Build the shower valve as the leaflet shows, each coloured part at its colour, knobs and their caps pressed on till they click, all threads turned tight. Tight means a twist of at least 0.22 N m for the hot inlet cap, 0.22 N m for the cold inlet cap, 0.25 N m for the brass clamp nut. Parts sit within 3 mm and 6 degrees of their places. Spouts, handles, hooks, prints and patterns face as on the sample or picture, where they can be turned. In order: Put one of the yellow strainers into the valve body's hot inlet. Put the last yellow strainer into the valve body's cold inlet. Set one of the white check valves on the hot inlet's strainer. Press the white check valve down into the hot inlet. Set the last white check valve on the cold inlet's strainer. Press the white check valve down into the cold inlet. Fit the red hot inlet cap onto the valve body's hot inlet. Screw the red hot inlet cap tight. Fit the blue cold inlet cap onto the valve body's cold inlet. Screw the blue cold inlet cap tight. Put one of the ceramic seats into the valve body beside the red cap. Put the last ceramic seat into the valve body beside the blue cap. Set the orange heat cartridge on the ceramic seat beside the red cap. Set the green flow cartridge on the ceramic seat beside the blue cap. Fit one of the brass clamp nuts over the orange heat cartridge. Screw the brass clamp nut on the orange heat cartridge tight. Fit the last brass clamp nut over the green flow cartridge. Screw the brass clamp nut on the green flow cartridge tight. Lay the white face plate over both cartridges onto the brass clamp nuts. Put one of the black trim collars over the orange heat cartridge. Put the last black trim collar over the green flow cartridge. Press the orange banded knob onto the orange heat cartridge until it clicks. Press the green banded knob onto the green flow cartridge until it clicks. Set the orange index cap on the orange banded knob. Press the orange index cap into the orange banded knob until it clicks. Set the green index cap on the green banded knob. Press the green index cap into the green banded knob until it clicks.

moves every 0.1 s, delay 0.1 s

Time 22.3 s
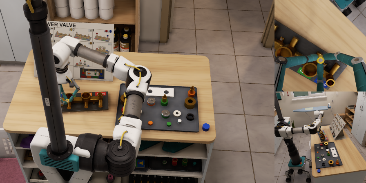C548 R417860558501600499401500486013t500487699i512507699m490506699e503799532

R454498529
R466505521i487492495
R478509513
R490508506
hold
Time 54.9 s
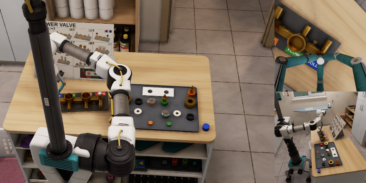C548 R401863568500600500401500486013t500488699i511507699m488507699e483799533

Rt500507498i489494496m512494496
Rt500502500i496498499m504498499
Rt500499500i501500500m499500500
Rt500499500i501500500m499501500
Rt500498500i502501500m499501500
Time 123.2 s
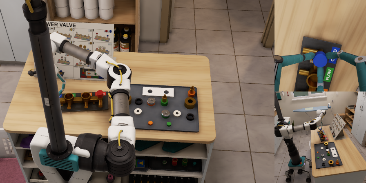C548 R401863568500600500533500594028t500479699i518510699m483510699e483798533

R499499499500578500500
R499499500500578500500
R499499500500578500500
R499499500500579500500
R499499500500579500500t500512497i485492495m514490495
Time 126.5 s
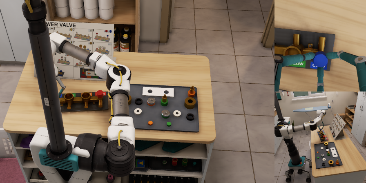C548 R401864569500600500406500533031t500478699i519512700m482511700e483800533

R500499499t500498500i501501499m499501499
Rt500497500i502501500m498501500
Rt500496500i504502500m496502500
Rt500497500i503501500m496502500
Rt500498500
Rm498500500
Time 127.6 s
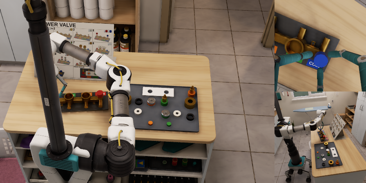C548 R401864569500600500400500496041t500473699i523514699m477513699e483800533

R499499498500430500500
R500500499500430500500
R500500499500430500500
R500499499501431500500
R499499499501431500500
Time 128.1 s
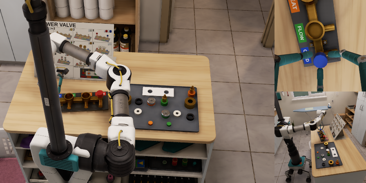C548 R401864568500600499450500414041t500473699i523514699m476513699e483799533

R499499499500430500500
R499499499500430500500
R499499499500430500500
R499499499500430500500
R500499499500430500500
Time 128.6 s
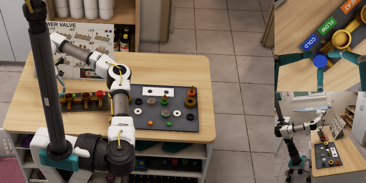C548 R401864568500600500545500411041t500473699i523514699m476513699e483799533

R499499499500430500500
R499499499500430500500
R499499499500430500500
R500500499500442500500
R500500499500463500500
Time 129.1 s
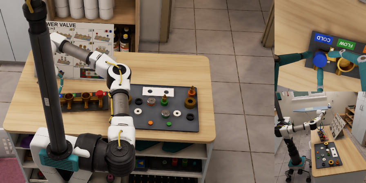C548 R401864568500600500599500489041t500473699i523514699m476513699e483798533

hold
R499499499
hold
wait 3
Rt500505500i496497500m504498500
hold
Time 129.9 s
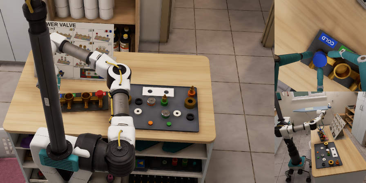C548 R401864568500600500599500512041t500473699i523514699m476513699e483798533

Rt500505500i496498500m504498500
Rt500501500i496498500m504498500
Rt500499500i496498500m504498500
Ri499500500m504498500
Rt500507498i492496497m507496497
Rt500514496i484491494m515491494
Rt500514496i484491494m515491494
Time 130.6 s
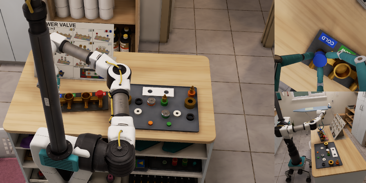C548 R401864568500600500599500512029t500478699i518510699m482510699e483798533

hold
R499499499500512500500t500512497
R499499499500532500500
R499499499500551500500m515491495
R499499500500562500500e499504500
R499499500500566500500
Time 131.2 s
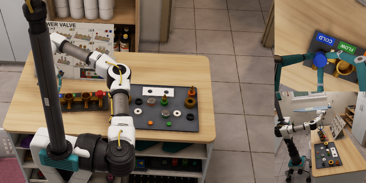C548 R401864568500600500599500484028t500479699i518510699m483510699e483798533

R500499500500567500500
R500499499500568500500
R500499499500568499500t500513496i481490493m517489493
R500499499500568499500t500515495i479489492m520487492
R499499500500567499500t500511497i484492495m515490495
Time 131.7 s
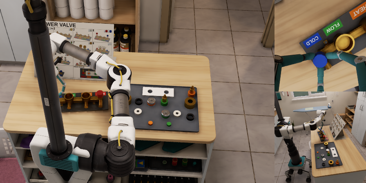C548 R401864568500600500545500410028t500480699i517510699m483511699e483799533

R500499499500567500500
R500499499500567500500m515490494
R500499499500567500500i483492494
R500499499500567500500t500512497i481492494m516488494e500504500
R500499499500556500500t500513496i478492492m517485493
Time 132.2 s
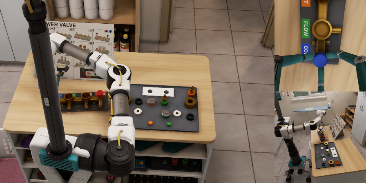C548 R401864568500600500453500412028t500480699i518509699m484512699e483799533

R500499499500536500500t500515495i474493491m517482492
Rt500516495i473498491m516477491
Ri472501491m514474491
Ri471502491m513473491
Ri471503491m512472491
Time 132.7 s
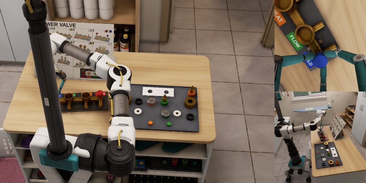C548 R401864568500600500416500445027t500481698i519505699m487517699e483800533

Rt500512496i482495494m513485494
Rt500504499i495496499m504493499
Rt500500499i503496500m500501500
Rt500499500i502498500m499501500
Rt500499500i502498499m498501500
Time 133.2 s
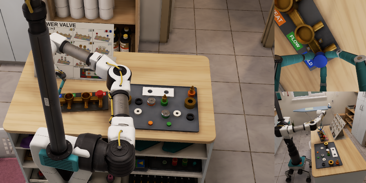C548 R401864568500600500416499446031t500479698i520508699m486518699e483800533

Rt500498500i502499499m497500500
Rt500495500i505503499m493501500
R499499499t500492500i507507500m490500500
Rt500493501i505507501m491499501
Ri502505501m495498500
R499498499
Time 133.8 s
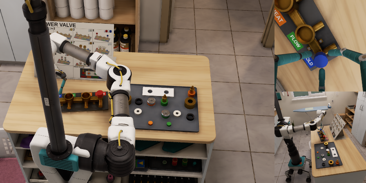C548 R401864569500600500416500446048t500470699i528513699m476518699e483800533

R499492499m499499500
R502484498
R514476496
R530473494
R549478491
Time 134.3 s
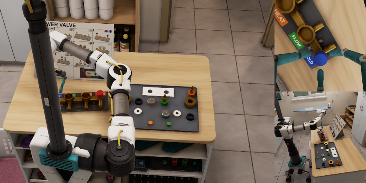C548 R402860568500600500416500446050t500469699i528515699m473516699e484798533

R562485489
R569493488
R572499487
R571502487
R571505487
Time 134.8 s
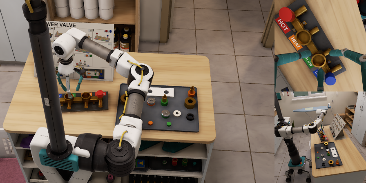C548 R426854565499600500416500446050t500469699i528515699m473516699e508796531

R570506487
R570508487
R570509488
R570510488
R570512488
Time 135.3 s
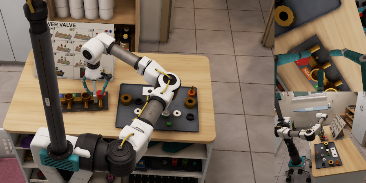C548 R457857561499600500416499446050t500469699i528515699m473516699e535800521

R569513488
R569515488
R568516488
R564519488
R558520489
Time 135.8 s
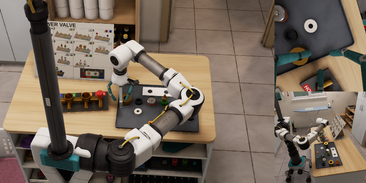C548 R486863558499600500416499446050t500469699i528515699m473516699e557803504

R543520492
R527519495
R513512497
R504506499
hold
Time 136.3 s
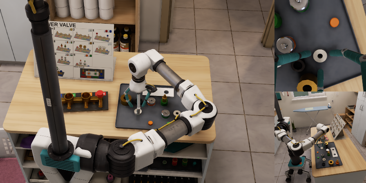C548 R504872555499600500416499446050t500469699i528515699m473516699e566807493

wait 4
R498498500
hold
hold
hold
R498505499
R498510499
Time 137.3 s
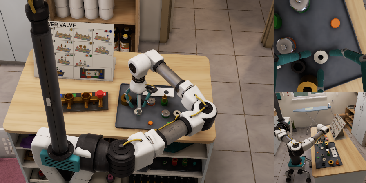C548 R504872555500600500416500446050t500469699i528515699m473516699e566807493

R498513498
R499511499
hold
R499503499
hold
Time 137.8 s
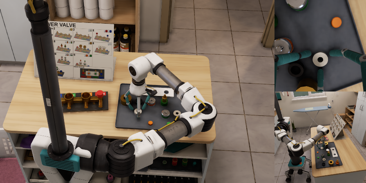C548 R504876555500600500416499446050t500469699i528515699m473516699e566809492

hold
hold
Rt500502500i497499500m502498500
Rt500505500i496498500m504497500
Ri496498500m504497500
Rt500505500i496498500m504497500
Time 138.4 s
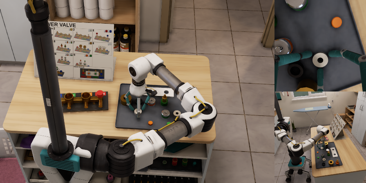C548 R504877555500600500416500446043t500473699i525514699m476514699e566809492

Rt500505500i496498500m504497500
Ri496498500m504498500
Rt500505500i496498500m504498500
Rt500499500i499500500m501500500
Rt500504499i495497498m505497498
Rt500508497i490494496m511494496
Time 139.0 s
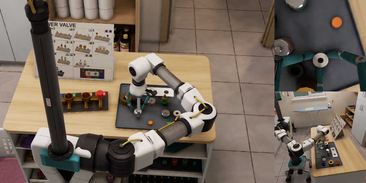C548 R504877555500600500416500446033t500477700i520512700m480511700e566809492

R499498499t500510497i488493496m513493496
R499493499m512493496
R498487500
R491480502
R482474504
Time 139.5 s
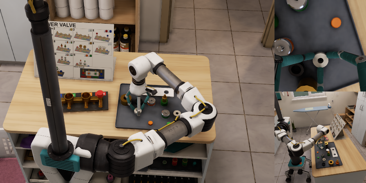C548 R504875555500600500416500446030t500479699i519511699m481511699e566809492

R467470508
R453469512
R443472515
R438474517
R436477517
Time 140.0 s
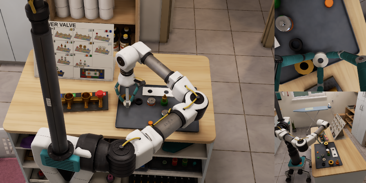C548 R488864559500600500416500446030t500479699i519511699m481511699e558805503

R436479517
R435482517
R435485517
R434489518
R435495517
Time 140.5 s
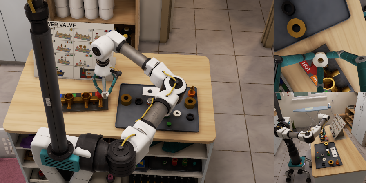C548 R462856566500600499416500446030t500479699i519511699m481511699e538800519

R440504516
R448512514
R464518509i488495497m512492496
R481520504
R493514501
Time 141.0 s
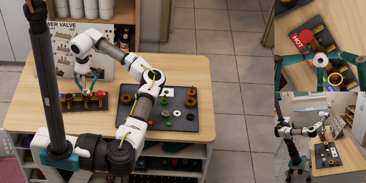C548 R440860571500600499416500446030t500479699i519511699m481511699e517800529

hold
R499501499
hold
hold
hold
R500500499
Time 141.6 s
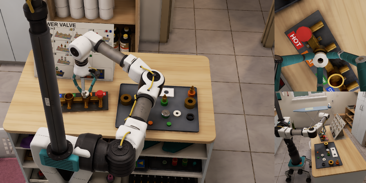C548 R439862571500600500416500446030t500479699i519511699m481510699e517802529

R500502499
R500503499
R499503499
R498503499
R498503499
hold
